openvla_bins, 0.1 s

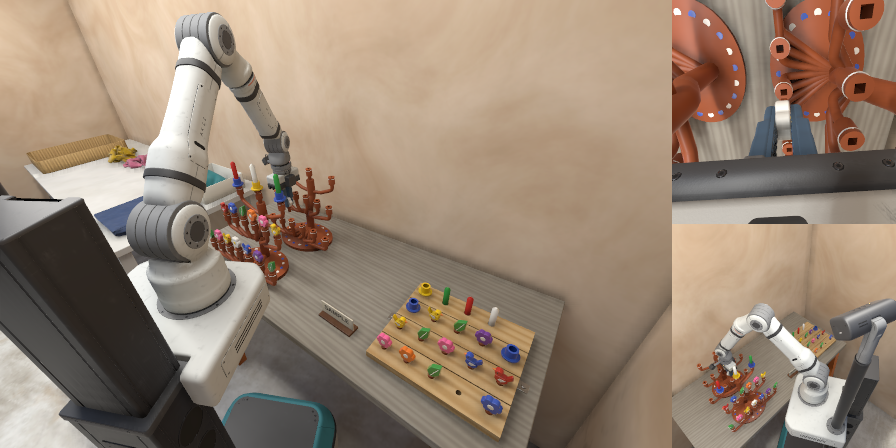R -175 -79 1096, 8 84 53, 62 -46 64, 12. Base. Camera 667, -8 -85 -53

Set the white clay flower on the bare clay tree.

128 133 132 128 128 128 0 128 128 128
